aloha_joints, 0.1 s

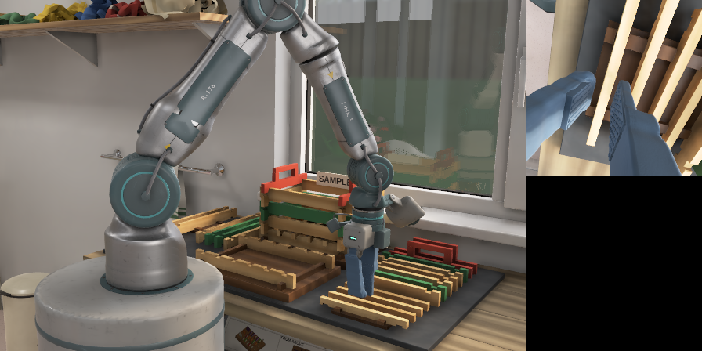R joints 21 29 124 1 27 50, 443 -158 74, 0 0 -100, 95 33 0, 20. Torso joints 200. Base. Camera -356 -987 526, 54 82 -18, 84 -55 1
[0.367, 0.513, 2.157, 0.010, 0.470, 0.864, 0.22, 0.200, 0.000, 0.000, 0.000]

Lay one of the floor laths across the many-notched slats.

[0.370, 0.540, 2.154, 0.003, 0.443, 0.864, 0.22, 0.200, 0.000, 0.000, 0.000]
